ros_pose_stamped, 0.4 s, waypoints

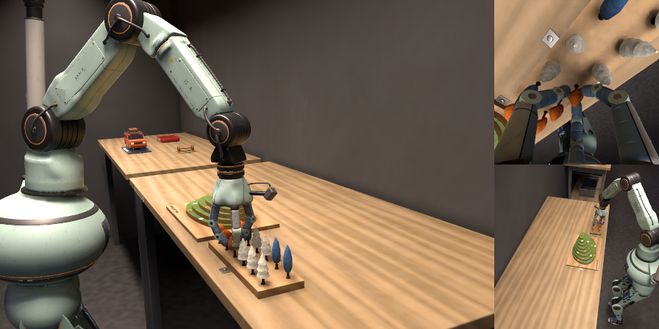R 331 -398 42, 0 0 -100, -96 -28 0, 22, tips 0 -19 146, 16 8 146, -17 10 146. Base. Camera 0 -1280 397, 38 91 -19, 92 -39 -4
pose: {position: {x: 0.3310, y: -0.3978, z: 0.0423}, orientation: {x: -0.800, y: 0.600, z: 0.000, w: 0.000}}
gripper: {position: 0.0218}
thumb: {thumb_x: 0.0000, thumb_y: -0.0193, thumb_z: 0.1456}
index: {index_x: 0.0157, index_y: 0.0082, index_z: 0.1457}
middle: {middle_x: -0.0170, middle_y: 0.0100, middle_z: 0.1460}
base: {forward: 0.0000, left: 0.0000, turn_left: 0.000}

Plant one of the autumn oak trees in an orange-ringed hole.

pose: {position: {x: 0.3312, y: -0.3905, z: 0.0816}, orientation: {x: -0.802, y: 0.598, z: -0.001, w: -0.001}}
gripper: {position: 0.0064}
thumb: {thumb_x: 0.0000, thumb_y: -0.0131, thumb_z: 0.1430}
index: {index_x: 0.0077, index_y: 0.0052, index_z: 0.1419}
middle: {middle_x: -0.0086, middle_y: 0.0047, middle_z: 0.1418}
base: {forward: 0.0003, left: 0.0002, turn_left: 0.000}
